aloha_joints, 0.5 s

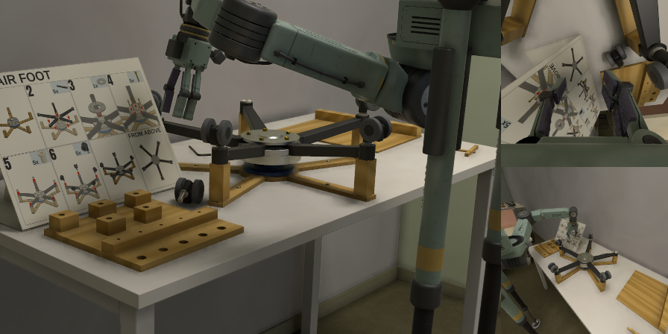R joints -64 109 81 103 84 101 65, 714 142 179, 7 27 -96, -97 26 0, 62. Torso joints 600. Base. Camera -487 1323 513, 62 -74 -26, -76 -65 3
[-1.117, 1.899, 1.418, 1.806, 1.473, 1.757, 1.137, 0.52, 0.600, 0.000, 0.000, 0.000]

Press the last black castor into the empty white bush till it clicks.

[-1.078, 1.933, 1.490, 1.779, 1.437, 1.786, 0.526, 0.52, 0.600, 0.000, 0.000, 0.000]
